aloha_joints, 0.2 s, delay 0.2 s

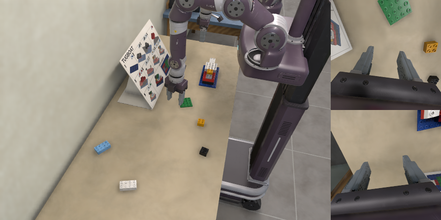R joints 32 45 28 100 0 7 -32, 351 -367 132, -1 0 -100, -1 100 0, 72. L joints -1 56 21 104 -5 0 78, 385 181 94, -1 0 -100, -95 31 1, 53. Torso joints 834. Base. Camera 196 1093 954, 18 -68 -71, -96 -27 2
[-0.022, 0.976, 0.360, 1.820, -0.088, -0.007, 1.365, 0.57, 0.550, 0.784, 0.497, 1.743, -0.001, 0.123, -0.561, 0.77, 0.834, 0.000, 0.000, 0.000]

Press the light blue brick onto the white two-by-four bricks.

[0.233, 1.071, 0.260, 1.660, -0.023, 0.158, 0.948, 0.57, 0.550, 0.783, 0.497, 1.743, -0.004, 0.123, -0.557, 0.77, 0.834, 0.000, 0.000, 0.000]
